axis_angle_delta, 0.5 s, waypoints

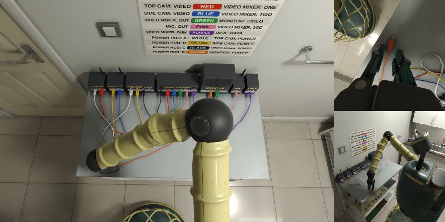R 486 135 45, 1 0 -100, 96 28 1, 29. Base. Camera 371 -115 1119, 33 -1 -94, -4 -100 0

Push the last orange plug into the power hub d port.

position: -0.3 0.0 -2.6; rotation: 0.05 0.01 -1.00 0.5; gripper: 2.0
base: 0.0 0.0 0.0
